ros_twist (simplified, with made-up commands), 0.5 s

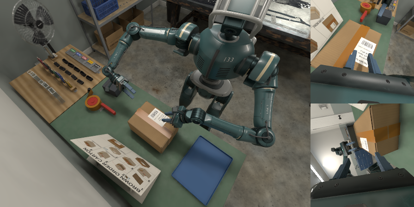R 441 -320 1065, 4 94 -34, -1 -34 -94, 74. L 440 -76 1043, 18 -75 -64, -97 -23 0, 33. Base. Camera 775 132 1830, -40 -34 -85, -60 80 -3

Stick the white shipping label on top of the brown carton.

right_twist: {linear: {x: 0.002, y: -0.052, z: 0.018}, angular: {x: 0.00, y: 0.00, z: 0.00}}
right_gripper: {position: 0.080}
left_twist: {linear: {x: 0.002, y: 0.222, z: 0.020}, angular: {x: 0.00, y: 0.00, z: -0.01}}
left_gripper: {position: 0.057}
cmd_vel: {linear: {x: 0.000, y: 0.000}, angular: {z: 0.000}}
